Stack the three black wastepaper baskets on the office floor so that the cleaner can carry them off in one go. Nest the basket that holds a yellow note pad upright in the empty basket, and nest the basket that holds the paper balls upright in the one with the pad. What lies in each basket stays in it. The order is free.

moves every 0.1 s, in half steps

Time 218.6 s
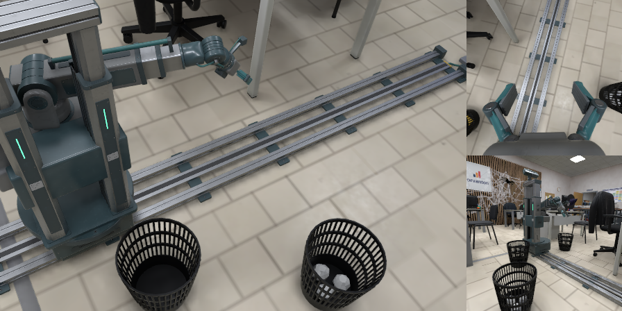C550 R531774571542579544575497434096e483733541

R500500500500500500465
R493504507500498500500
R482512519500496500500
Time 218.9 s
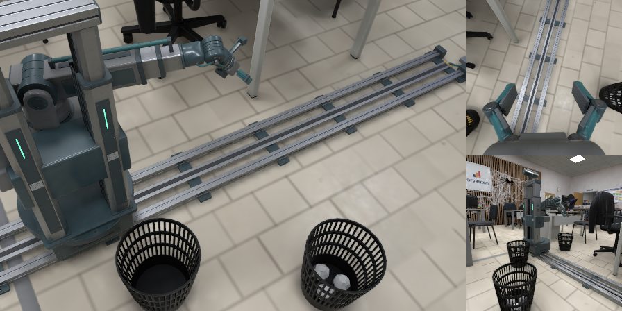C550 R531774571542579544575497434096e483733541

R463524537499492501500
R442536555496490502500
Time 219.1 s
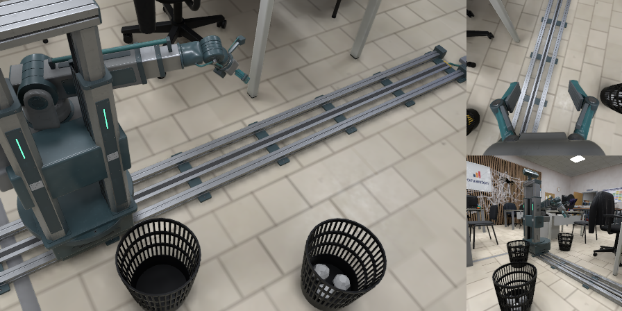C550 R530775573542579545576497435086e481734542

R422548570492486503500
R409554579486484503500
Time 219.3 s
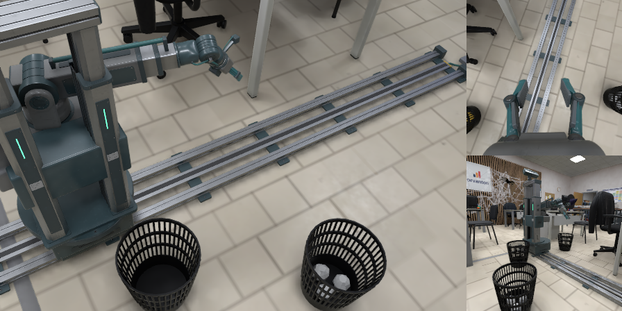C550 R523779579539580545578497438061e477736546

R400558585482482505500
R396562587478482504500
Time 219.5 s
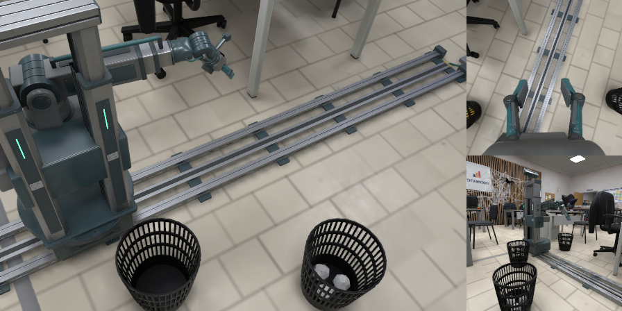C550 R515784586536583543581495442061e472739553

R393562587475482504500
R395562585476482502500
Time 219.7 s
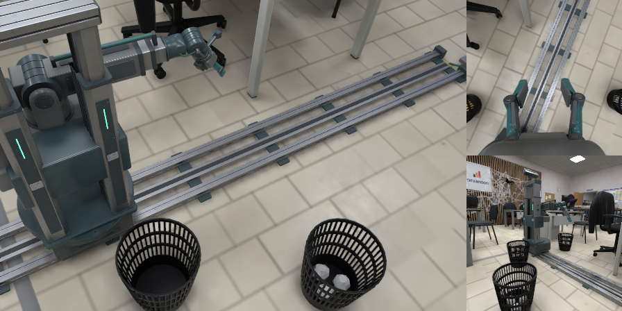C550 R507789593533586539584492446061e466742560

R395562585476480502500
R395562585479478502500
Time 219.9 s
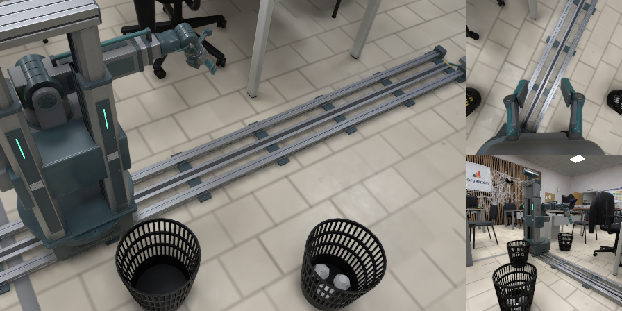C550 R498794600531589534587489451061e460744568

R393562584483478501500
R392560586489478501500
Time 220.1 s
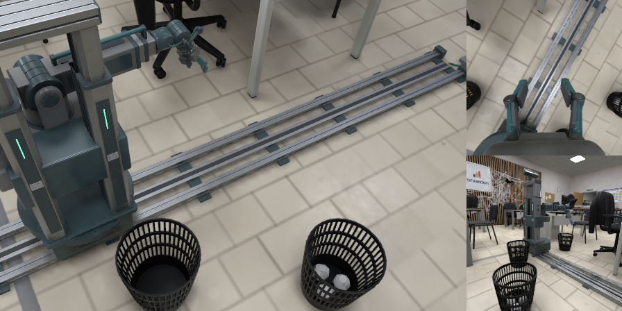C550 R490799607529591531589486458061e454748575

R392560586492476500500
R392560586496476502500
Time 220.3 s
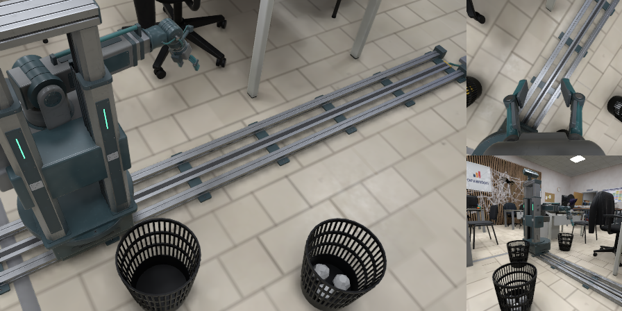C550 R481804614527591530592485463061e447751580

R392562583499474501500
R389560580501474501500
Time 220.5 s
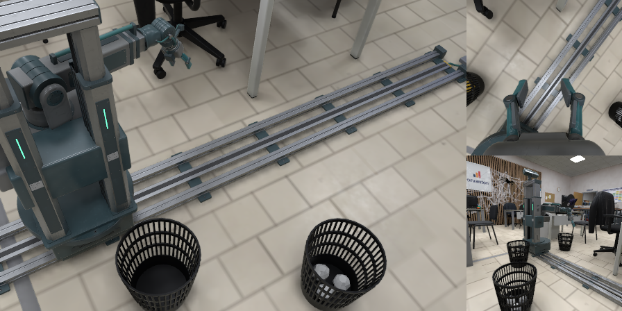C550 R475808619525592530594484469061e441755585

R386560577501474501500
R383560575501474501500
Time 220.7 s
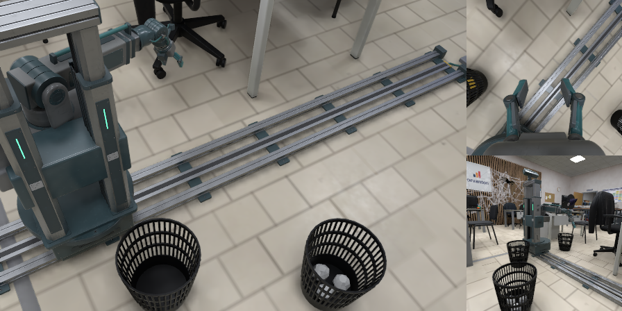C550 R464814628523592533596485477061e435759590

R381560570503474503500
R378562565502474504500
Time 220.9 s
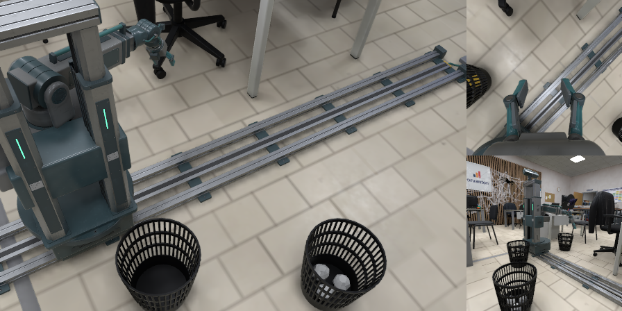C550 R454819634520592534598485484061e429763594

R375562557502474504500
R374560552500474503500
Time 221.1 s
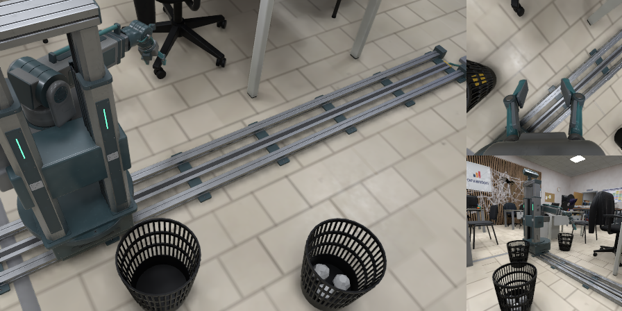C550 R444824639517592536599486491061e422767597

R370560544501474501500
R369560540501474501500
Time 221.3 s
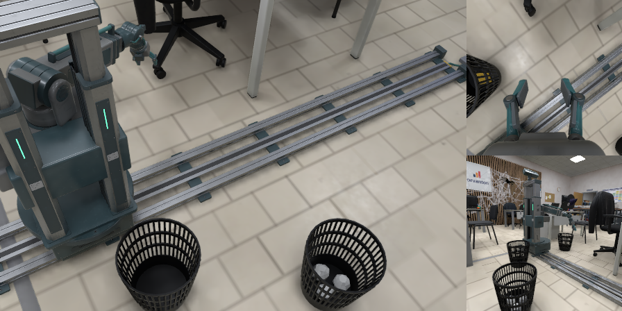C550 R434829643514592537599486498061e416771600

R371560531501474501500
R375556524500474503500
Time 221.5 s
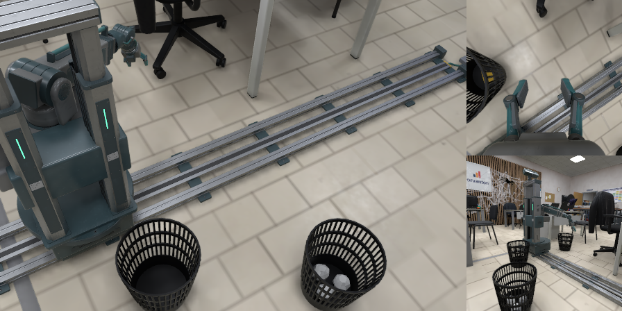C550 R423834646511592538599486505061e408775601

R389550518500478503500
R404542513500480503500
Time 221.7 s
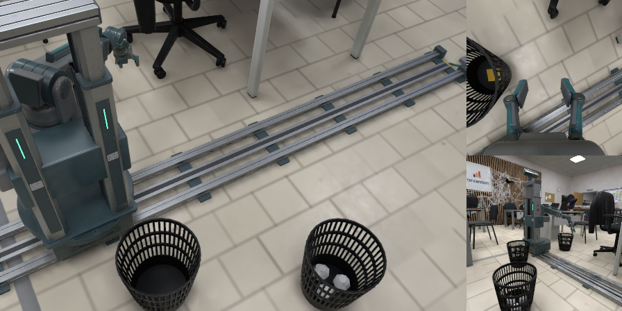C550 R416837647509592539598486510061e402778603

R425534508500486503500
R445524504500488503500
